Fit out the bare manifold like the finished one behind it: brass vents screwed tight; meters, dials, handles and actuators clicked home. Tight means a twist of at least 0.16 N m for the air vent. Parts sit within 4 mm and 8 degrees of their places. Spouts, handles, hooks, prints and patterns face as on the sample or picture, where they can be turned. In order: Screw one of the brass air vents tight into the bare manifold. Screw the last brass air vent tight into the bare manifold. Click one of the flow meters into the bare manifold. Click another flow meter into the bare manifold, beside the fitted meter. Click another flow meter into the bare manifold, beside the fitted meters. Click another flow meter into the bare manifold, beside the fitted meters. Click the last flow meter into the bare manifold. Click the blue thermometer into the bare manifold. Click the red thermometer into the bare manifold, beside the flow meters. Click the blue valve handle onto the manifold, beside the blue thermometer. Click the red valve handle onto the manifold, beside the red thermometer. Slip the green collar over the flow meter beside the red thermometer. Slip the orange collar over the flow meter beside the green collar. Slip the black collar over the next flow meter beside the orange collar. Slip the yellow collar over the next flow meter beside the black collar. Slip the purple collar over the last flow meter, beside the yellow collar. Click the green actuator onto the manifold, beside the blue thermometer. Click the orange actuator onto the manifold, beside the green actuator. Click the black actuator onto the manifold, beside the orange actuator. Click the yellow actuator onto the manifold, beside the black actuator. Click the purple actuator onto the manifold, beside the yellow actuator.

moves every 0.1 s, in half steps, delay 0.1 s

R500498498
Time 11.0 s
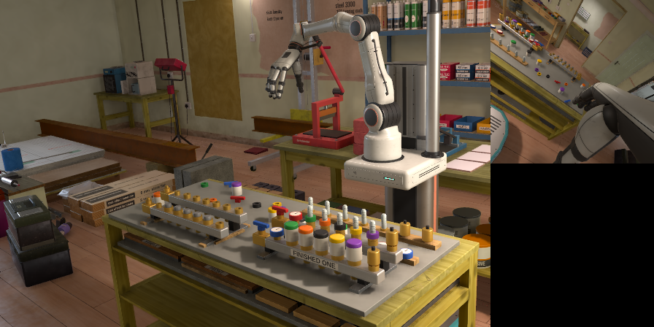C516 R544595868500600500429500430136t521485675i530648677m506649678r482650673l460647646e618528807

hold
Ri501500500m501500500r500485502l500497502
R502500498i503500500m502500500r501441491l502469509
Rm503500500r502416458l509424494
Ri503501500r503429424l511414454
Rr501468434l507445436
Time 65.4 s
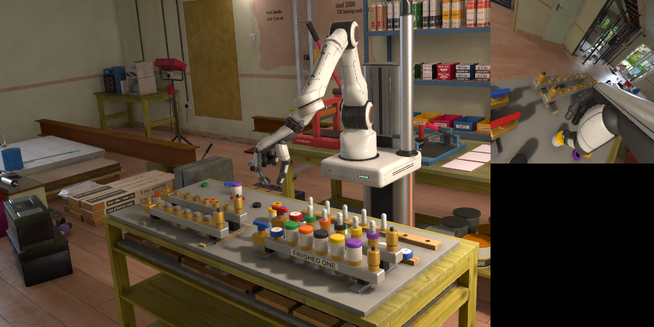C516 R515645697499600499402499522019t522546675i533588678m509586677r486557593l470555584e591532773

R595530548502468498500t501514496i499493498m500493498r500501496l501501497
R590530544500470498500t500499501i500500501m500501501r500500501l501500500
R588532543499470496500t500501500i500499500m500499500r500500501l501500500
R577532536501472496500t499491503i501504502m500505502r500500503l500499502
R553530528502480498500i500502500r500500501
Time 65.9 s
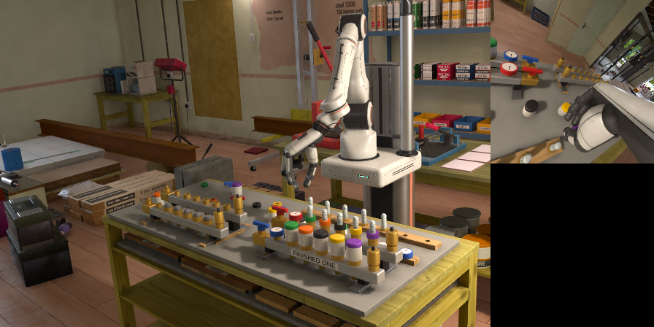C516 R540654709499600499400499492012t522551675i533584677m509584677r486557593l470556584e603526791

R531526515500488498500l500500501
R513518506i500501500
R502508502
R498502502
hold
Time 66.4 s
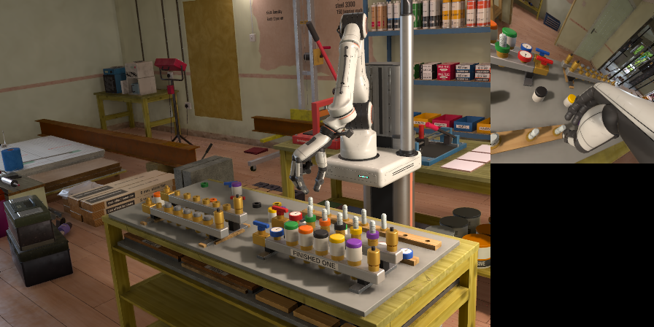C516 R546659712500600499401500484019t521546677i534587678m509587678r486557594l470555585e605526795

hold
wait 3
R498500500
hold
hold
hold
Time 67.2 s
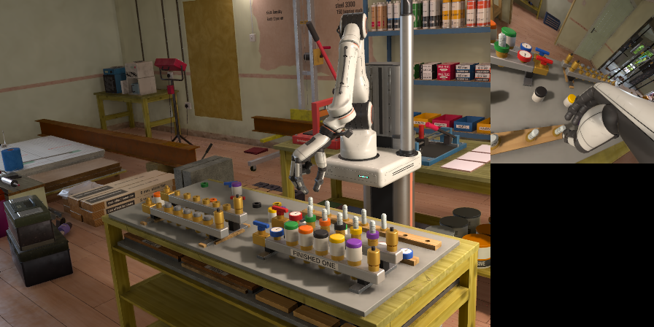C516 R546659712500600499401500484019t521546677i534587678m509587678r486557594l470555585e604526794

R500508502
R502520500
R502534500502498500500
R502542500
R500538502
R500524502
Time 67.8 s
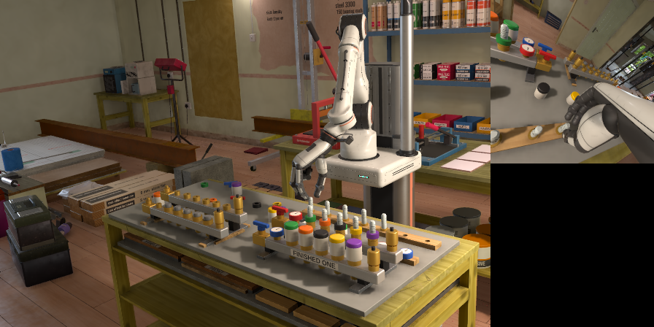C516 R546666711500600501401501483019t521546677i534587678m509587678r486557594l470555585e602527788

R500512502
Rt500503500i500497500m500497500
R498502502t500505500i500495500m500495500
Rt500505500i500495500m500495500
R500500502t500505500i500495500m500495500
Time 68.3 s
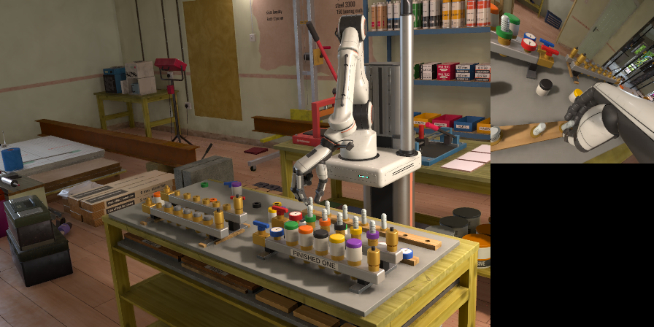C516 R546670711500600500401500483014t521549677i534585678m509584678r486557594l470555585e601527785

R500500500t500504500i500494500m500495500
Rt500499500i500499500m500495500
Rt500503499i499498499m500498499
Rt501510497i499496498m500497498r500500497l500500497
Rt502516495i499493498m500496497r500500496l501500496
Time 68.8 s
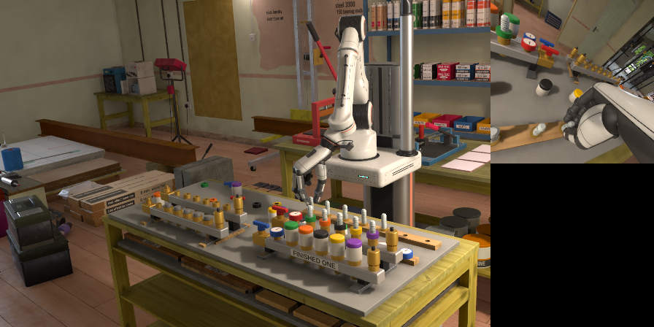C516 R546670711500600500401500483008t521550677i534581678m509579679r486557594l470555585e601528785

R500498502t501512496i499495498r500500496l501501496
R500486502t501511497i499494498r500500496l501501496
R496472503t501510497m499495498r500500496l501501496
R475458506500502500500r500500496
R449452512500504500500t501511497r500501496l500501497
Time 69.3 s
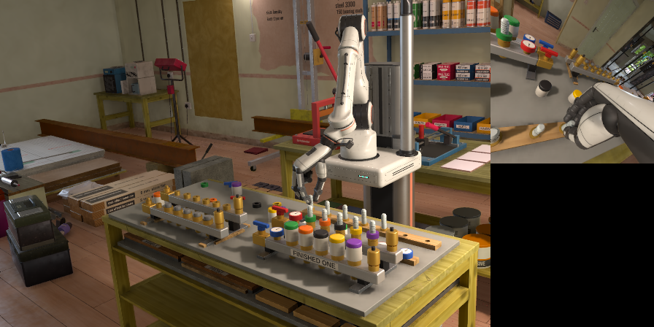C516 R546667711500600500401500483005t521553676i534580678m509579678r486557588l470557579e602527787

R422454517500506500500t502512497i498493498m500494498r500501496l500501497
R406466519500508500500t502514495i498492497m500494497r499501496l500501497
R398472520500508500500t502514495r499501497l500501497
R396474521500508502500r499501497
R398476520500508502500r500502498l500501498
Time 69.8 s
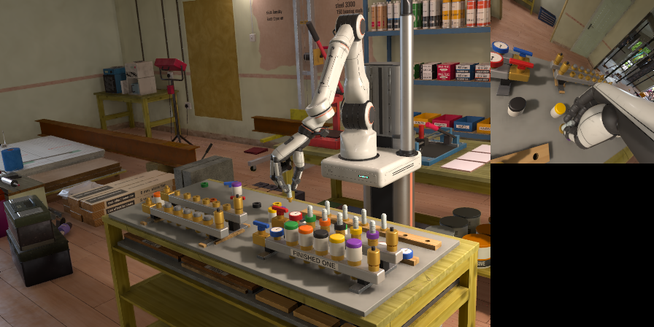C516 R525657715501600500401501489004t521554676i534580678m509579678r486558582l470558574e600527791

R398478520500508502500
R396480523499508504500
R394480523499508504500r499502499
R396480521501508504500
R396480521501506504500
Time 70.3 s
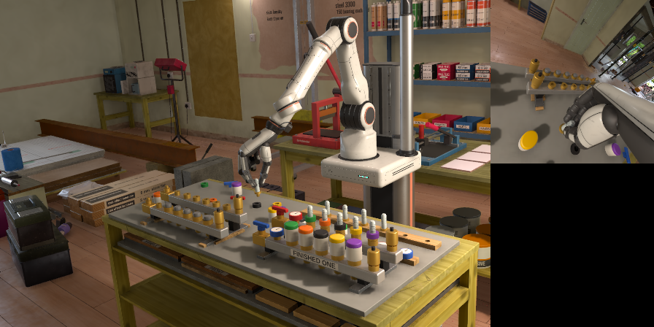C516 R496651721501600500400501496004t521554676i534580678m509579677r486560580l469559572e590529786

R394480521500506502500
R394480521500508502500
R396482521501508504500
R398482520499508504500
R396482521499508504500
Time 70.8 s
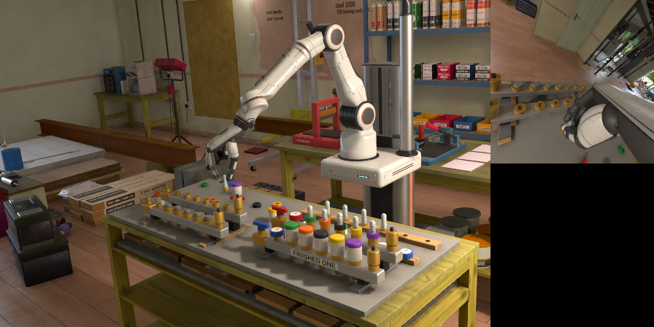C516 R467646726501600500400501502004t521554676i534580678m509579677r485561579l469559572e576534781

R396482521501508504500
R402484520500508502500
R410486518500506502500
R431494513501504504500
R459500507
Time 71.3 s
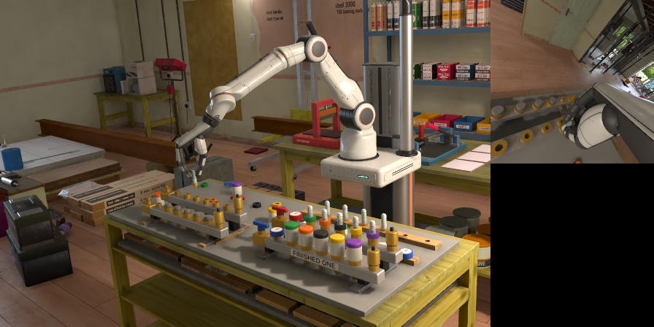C516 R439641731502600500400502509004t521554676i534580678m509579677r485561579l469559572e559544778

R482504503
R498504500
hold
hold
hold
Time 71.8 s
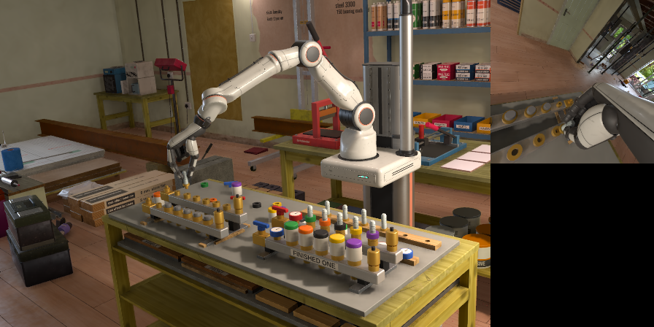C516 R433642732500600500400500509004t521554676i534580678m509579677r485561579l469559572e555547777

hold
hold
hold
R504498499
hold
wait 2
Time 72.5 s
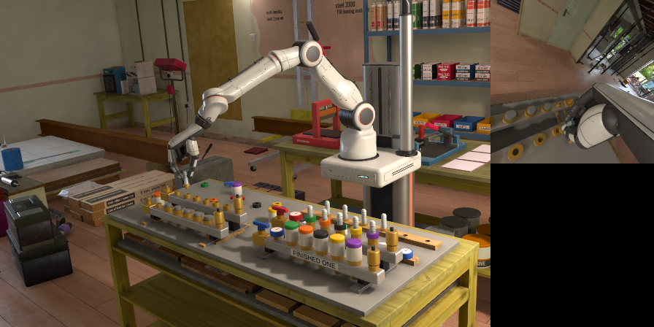C516 R433642732500600500400500509004t521554676i534580678m509579677r485561579l469559572e556547777

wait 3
R500504500
R498510500
R498516500
R500518500
R502520500
R502518502
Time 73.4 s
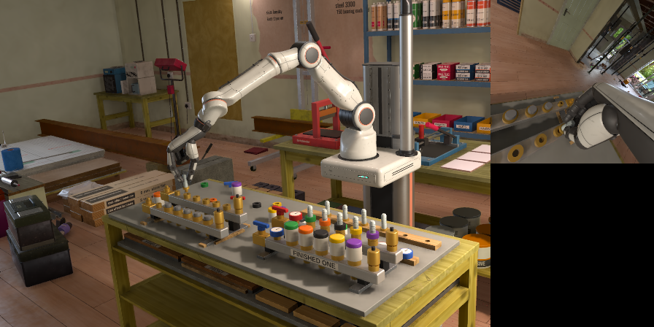C516 R433646732500600500400500509004t521554676i534580678m509579677r485561579l469559572e554548776

R502510502
R500502502
hold
hold
hold
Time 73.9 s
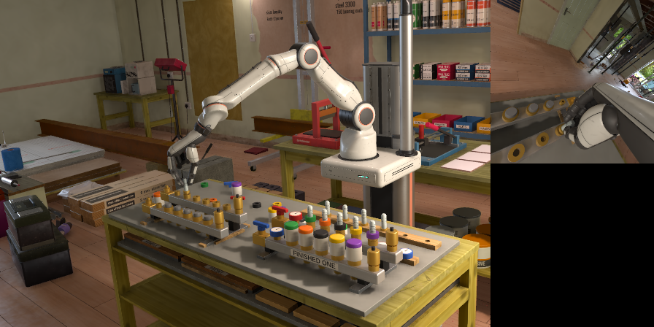C516 R433649732500600500400500509004t521554676i534580678m509579677r485561579l469559572e553549776

R502504500t503523492i497487495m499490495r500500501l501500501
R504512501t505534485i496481492m499484492
R504516501t505535485
R502514502i495481492r500500499
R504520501
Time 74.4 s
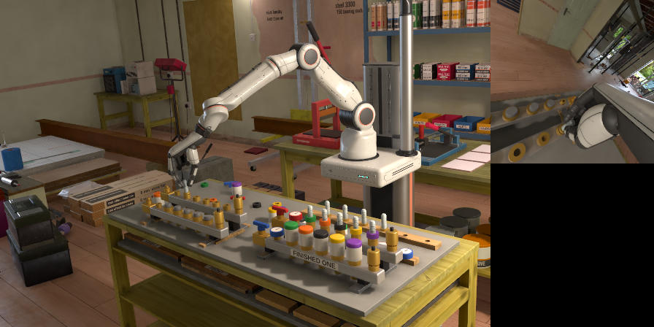C516 R433651732499600500400499509002t522555676i535579678m509578677r486561580l469559573e553549776

R502524502l500500499
R503528504
R503532504t504535485i496483494r500501499
hold
hold
R502520502
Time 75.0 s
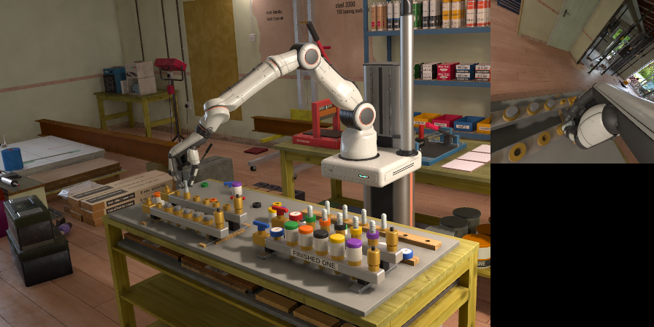C516 R433651732498600500400498509002t521554676i533579678m509577677r486561579l469559572e553549775

R500508502
R500500502
R498494502
R498494502
hold
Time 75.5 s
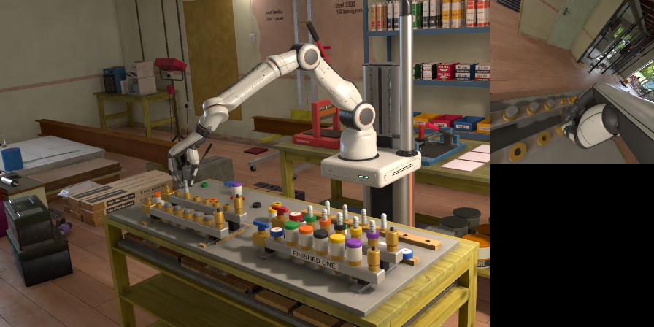C516 R433650732500600500400500509003t521554676i534579678m509578677r486561579l469559572e553549775

hold
Rt502518494i498491497m499492496
R500496502t500499500i500499500m500499500
Ri500501500m500501500
Rt500499500i500502500m500502500
R500498502t500499500i500503500m500503500
Rt500498500i499503500m500503500
Rt500495499i499506499m500507500r500498505l501498505
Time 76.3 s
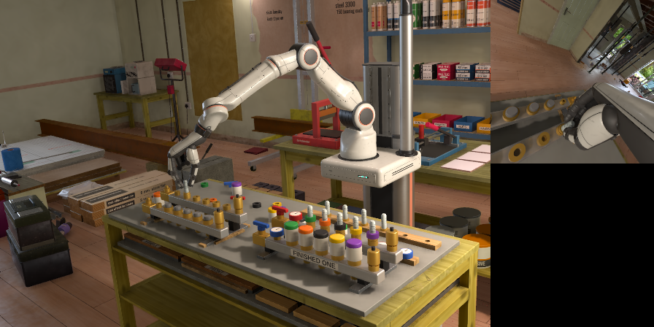C516 R433650732500600500400500509009t521550677i534582679m509580678r486561579l469559572e553549776

Ri500504499m500505500l501498504
Rt500497500r500497510l501497508
R502492502t500500501r500499506l501499504
R502480500r500500505
R508460499r500500503l501500502
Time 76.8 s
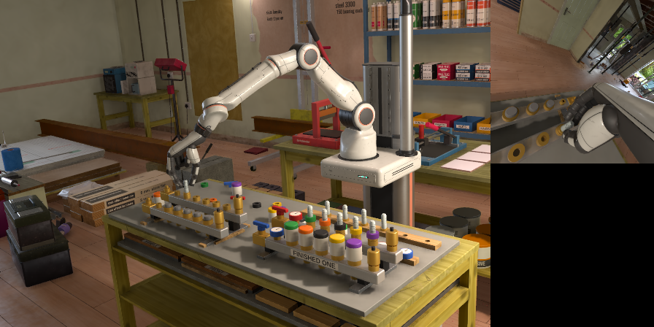C516 R433649732500600500400500509018t521546677i534587677m509586678r486558589l469556580e553549776

R515438496498498500500r500500503
R541440489500494500500t500499500m500502501l500500502
R576464482500490500500r500499502l500500503
R599488474500488498500m500501500
R603498473500488498500r500499502
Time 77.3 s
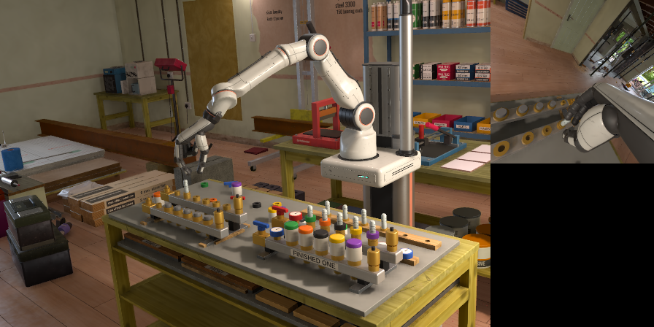C516 R445638728499600500400499504019t521546677i534587678m509587678r486558593l469556583e563541778

R603506473500488498500l501500501
R605510473502488498500
R605512475502488498500
R605512473500488498500
R603514473499488496500
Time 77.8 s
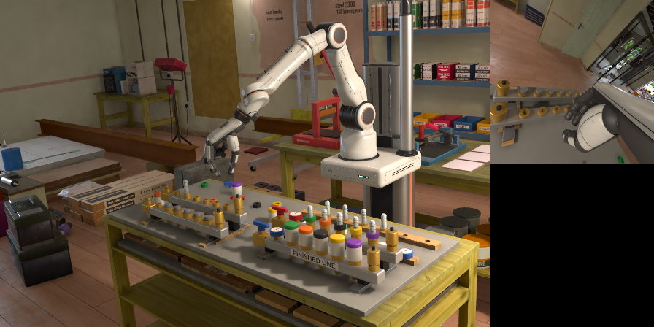C516 R473640721499600500400499493019t521546677i534587678m509587678r486557594l470556584e580532783

R605516473499488496500
R605516475500488498500
R603516475500488498500
R603518473499488496500
R603518473499488496500
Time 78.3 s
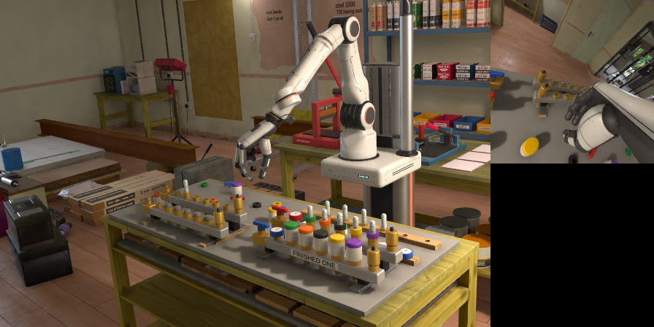C516 R501644714498600500402498482019t521546677i534587678m509587678r486557594l470556584e594528788

R603516473502488498500
R601516474502488498500
R601520474499486496500
R599520474499488496500
R603522473499488496500
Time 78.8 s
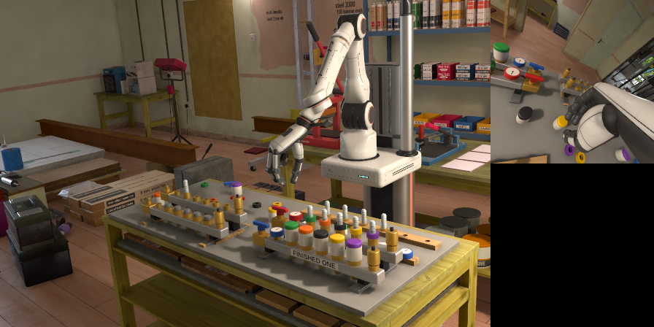C516 R529649706499600500404499470019t521546677i534587678m509587678r486557594l470556584e602526794

R603522473499488496500
R597524476499488496500
R590526478500488498500
R572528480500490498500
R547528489499494496500
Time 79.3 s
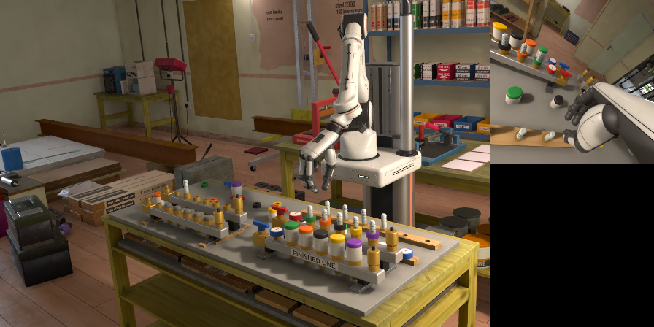C516 R555655699498600500408498461019t521546677i534587678m509587678r486557594l470556584e605526795

R521522495
R506512499
hold
R500502502
R500500502
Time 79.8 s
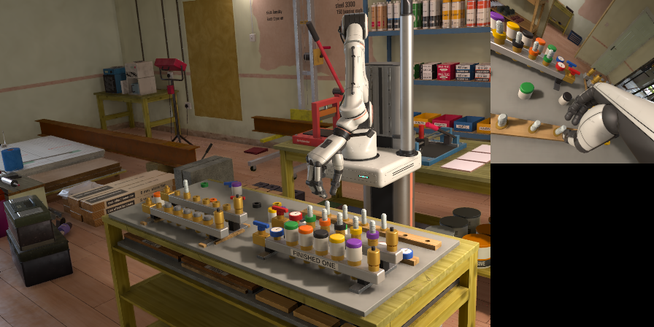C516 R559659698500600499409500459019t521546677i534587678m509587678r486557594l470556584e605526792

hold
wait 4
R496500503
hold
hold
hold
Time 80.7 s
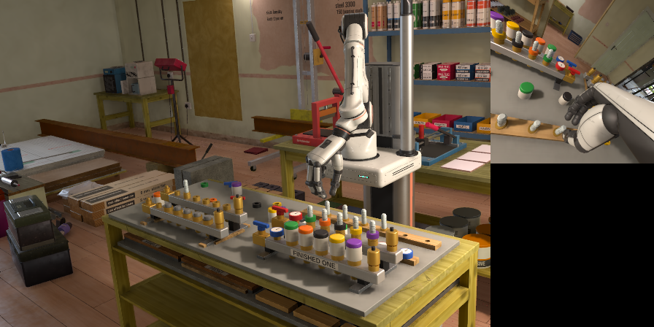C516 R559659698500600499409500459019t521546677i534587678m509587678r486557594l470556584e605526791

R500508502
R501518504502498500500
R501532504
R498540502
R500536502
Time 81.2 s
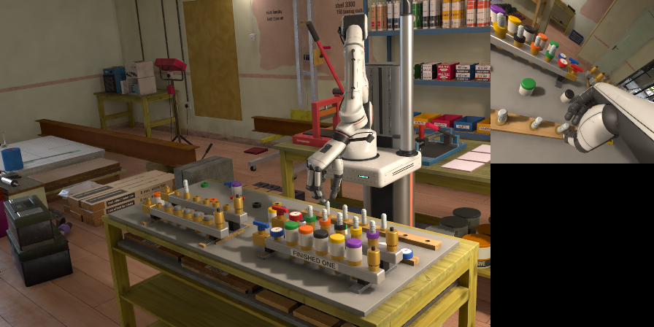C516 R559665699500600501409501458019t521546677i534587678m509587678r486557594l470556584e604527788

R500524502
R500510502
R498504500t501504500i500499501m500497500
Rt501506500i500497501m500495500
R500500502i500496500
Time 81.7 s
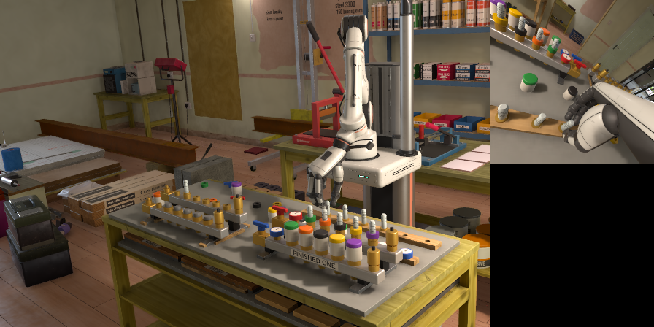C516 R559670698500600500409501458017t521548677i534586678m509586678r486557594l470556584e603528783

R500500502t500505500i500494500m500495500
R500502502t500505500i500494500m500495500
Rt500500499i500499500m500495500
Rm500495500
Rt501506498i499495498m500499499r500500499
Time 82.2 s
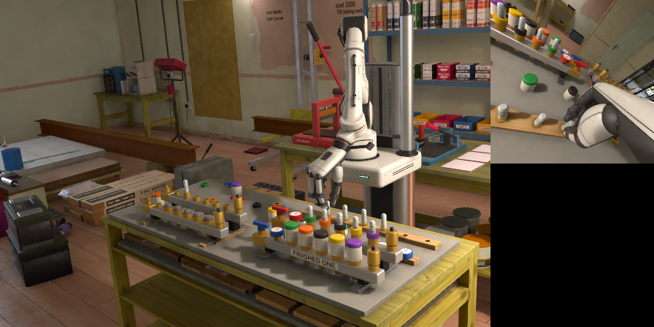C516 R559670698500600500409500458007t521552677i534582679m509579678r486557594l470556584e603528782

Rt501512497i499492498m500498498r500500496l500500497
R498498502t501514497i499491498m500498498l501500496
R498488502m500496498r500500496
R496476503r500500496l501501496
R481460505500502502500r500500496
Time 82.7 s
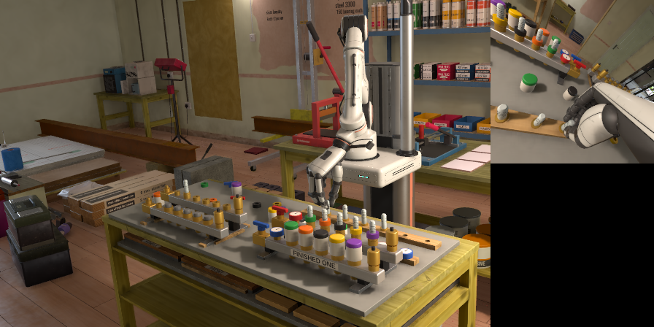C516 R559669698500600500409501458004t521554677i535581679m509578678r486557590l470556581e603528783

R459450511500506500500r500500496l500501497
R432452517500508500500i497491497m499495498r500501496l500501497
R414464520500510500500t503513496r499501496l500501497
R404472519500512500500t503515495i497490496m500494497r499501496l500501497
R400474522500512502500i498489496r499501497l500501497
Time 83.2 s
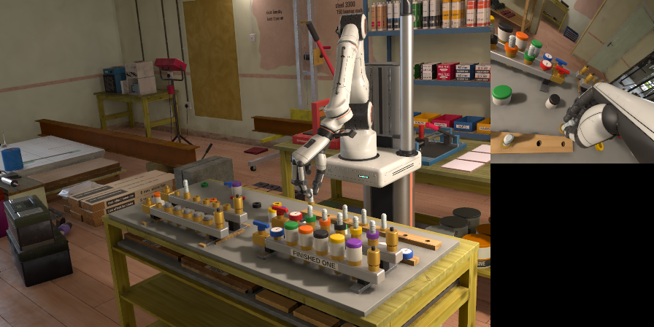C516 R543658702501600500407501464004t520554677i534581679m508578677r486558583l470558575e603527790

R402476522500510502500r500502497
R400478522500512502500l500501498
R399480524500512502500
R402480522501510504500r499502499
R400480522501510504500
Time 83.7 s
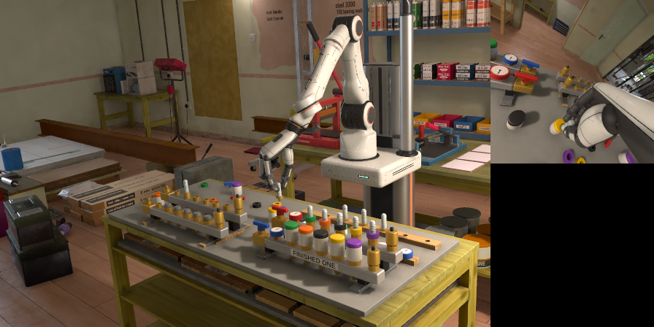C516 R515652707501600500403501474003t521554676i535581679m509578677r486559580l469559572e597527788

R400480522498510502500
R402482522498508502500
R401482524501508504500
R402482522501508504500
R402480522500508502500
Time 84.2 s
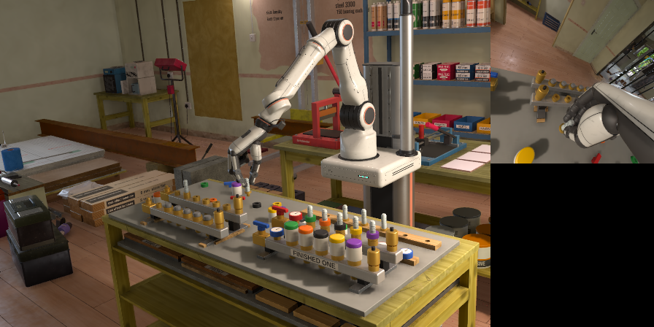C516 R488647713501600500402501482003t521554676i535581679m509578677r485561579l469559572e587530783

R402482522500508502500
R402482522499506504500
R400482522499506504500
R404484521501506504500
R408486521501506504500
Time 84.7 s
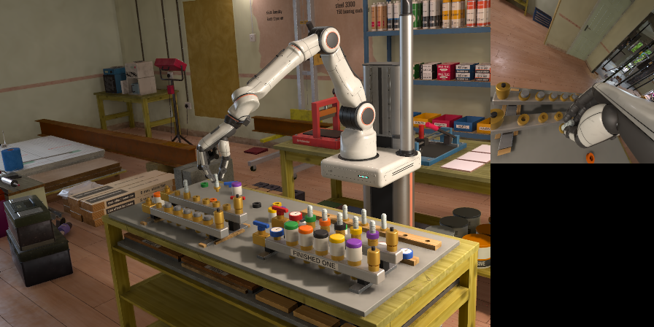C516 R460642719501600500401501488003t521554676i535581679m509578677r485561579l469559572e573536779

R418488519500506502500
R441494513t504515495i497489496
R465500508
R486504504499502504500
R498502500
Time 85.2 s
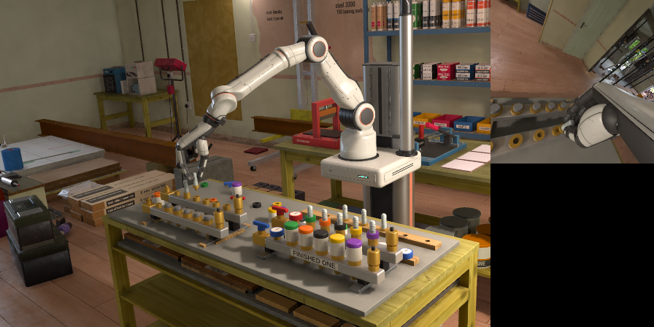C516 R443641723501600500400501491003t521554676i535581679m509577677r485561579l469559572e561543777

R502502500500500502500
hold
R502498500
hold
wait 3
R504498501
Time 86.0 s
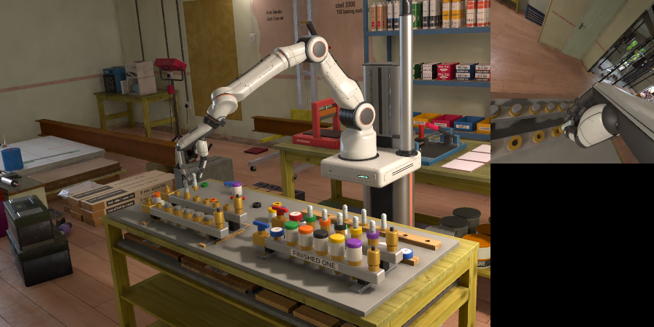C516 R443642722499600500400499492003t521554676i535581679m509577677r485561579l469559572e561543777

hold
hold
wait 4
R500504500
R500512498
R500518500
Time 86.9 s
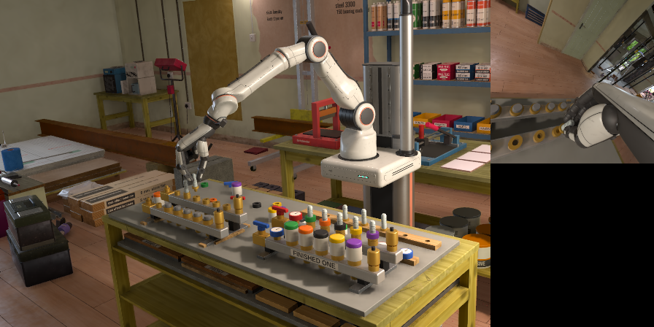C516 R443643722500600500400500492003t521554676i535581679m509577677r485561579l469559572e561543777

R500518500
R502518502
R502518502
R502512502
R502504502
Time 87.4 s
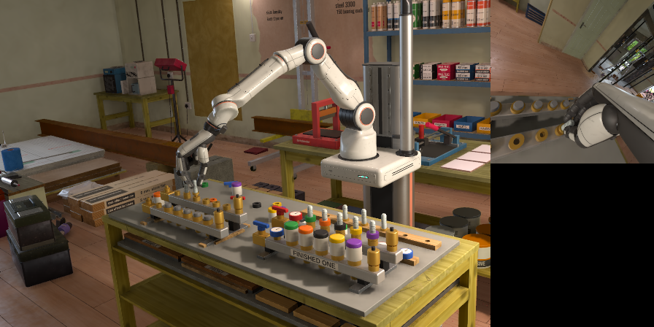C516 R443648722500600500400500492003t521554676i535581679m509577677r485561579l469559572e559544776

hold
hold
hold
R502506502t506524491i496484494m499491496r500500501l501500501
R502512502t507535485i495478491m498486493
R502516502t507536485
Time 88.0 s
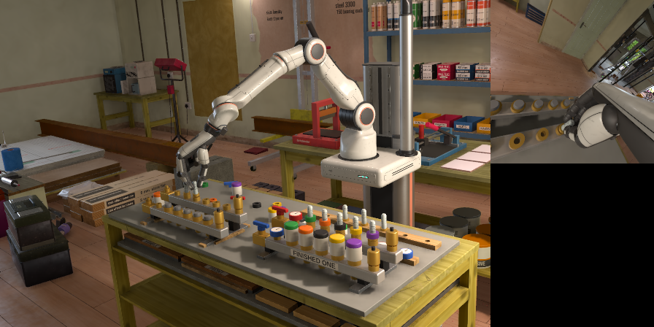C516 R443650722500600500400500492002t521555676i535581679m509577677r485561580l469559572e559545775

R502514502t507535485i494476490r500501499
R504520501t508533486m500493496
R504524501t508532486l500500499
R502528502t505534485i493480492
R500530500
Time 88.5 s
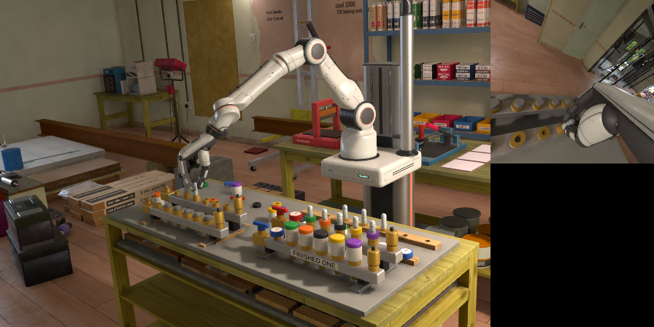C516 R443651722498600500400498492000t520557676i536580678m508569673r486561580l469560572e559545775

hold
R500530502
hold
hold
R498518500
R498506500
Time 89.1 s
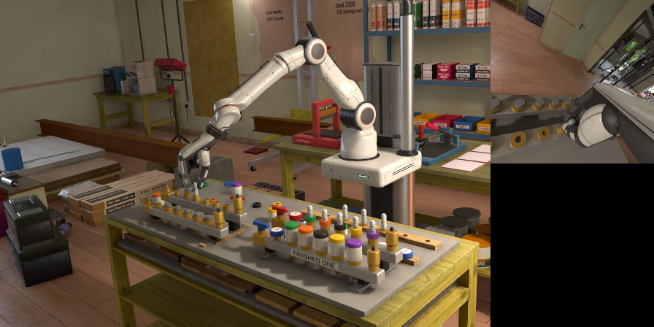C516 R443651722498600499400498491000t519557676i534581679m508569673r486561580l469559572e559545775

R498500500
R496494501
hold
R496494501
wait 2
R496492499
